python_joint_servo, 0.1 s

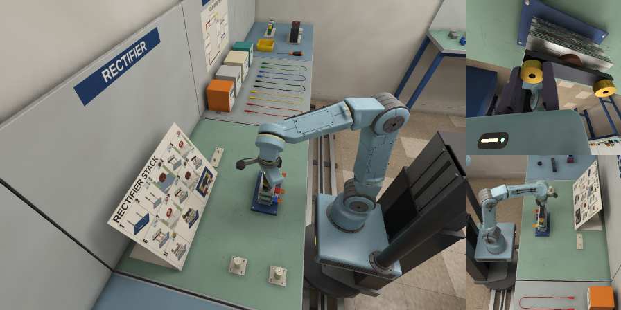R joints 7 6 28 100 -29 89 143, 437 123 1032, 0 0 -100, 53 -85 0, 28. Torso joints 359. Base. Camera 414 634 1684, 18 -66 -73, -97 -24 -3
arm.servo_j([0.130, 0.098, 0.490, 1.747, -0.507, 1.558, 2.499])
arm.gripper.move(0.028)
torso.move(0.359)
base.move(0.000, 0.000, 0.000)

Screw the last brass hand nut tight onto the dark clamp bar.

arm.servo_j([0.102, 0.082, 0.454, 1.763, -0.495, 1.554, 2.883])
arm.gripper.move(0.000)
